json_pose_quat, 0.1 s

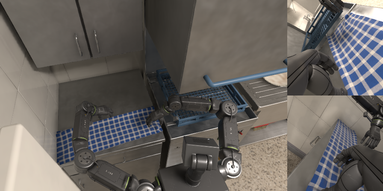R 437 51 150, -3 8 -100, 7 99 7, 60, tips 13 3 105, 17 76 105, 3 76 106, -11 76 102, -24 78 91. L 572 329 145, 20 -3 -98, -10 99 -5, 40, tips 12 -13 105, 18 -66 105, 3 -66 105, -11 -66 102, -23 -68 92. Camera -178 266 1188, 63 -15 -76, -25 -97 -1
{"right": {"position": [0.437, 0.051, 0.150], "rotation": [0.017, -0.034, -0.999, -0.037], "gripper": 0.060, "thumb": [0.013, 0.003, 0.105], "index": [0.017, 0.076, 0.105], "middle": [0.003, 0.076, 0.106], "ring": [-0.011, 0.076, 0.102], "little": [-0.024, 0.078, 0.091]}, "left": {"position": [0.572, 0.329, 0.145], "rotation": [0.098, -0.055, 0.993, -0.021], "gripper": 0.040, "thumb": [0.012, -0.013, 0.105], "index": [0.018, -0.066, 0.105], "middle": [0.003, -0.066, 0.105], "ring": [-0.011, -0.066, 0.102], "little": [-0.023, -0.068, 0.092]}}

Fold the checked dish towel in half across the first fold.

{"right": {"position": [0.436, 0.078, 0.151], "rotation": [0.010, -0.029, -0.999, -0.036], "gripper": 0.051, "thumb": [0.013, 0.007, 0.105], "index": [0.017, 0.071, 0.105], "middle": [0.003, 0.071, 0.106], "ring": [-0.011, 0.071, 0.102], "little": [-0.023, 0.073, 0.092]}, "left": {"position": [0.572, 0.328, 0.143], "rotation": [0.095, -0.053, 0.994, -0.021], "gripper": 0.050, "thumb": [0.012, -0.008, 0.105], "index": [0.018, -0.071, 0.105], "middle": [0.003, -0.071, 0.105], "ring": [-0.011, -0.071, 0.102], "little": [-0.023, -0.073, 0.092]}}
